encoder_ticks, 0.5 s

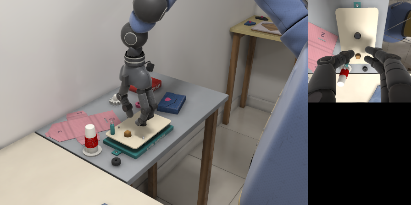R joints 130 9 -109 120 -60 28 27, 544 116 101, 1 0 -100, -100 10 -1, 28, tips 0 -26 176, 15 24 178, -15 25 178. Torso joints 442. Camera -21 822 653, 50 -71 -49, -82 -58 1
3531,2154,811,3413,1367,2369,2359,28,0,-26,176,15,24,178,-15,25,178,442

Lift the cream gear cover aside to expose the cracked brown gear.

3536,2173,794,3425,1369,2371,2295,29,0,-27,177,15,25,178,-15,25,178,443
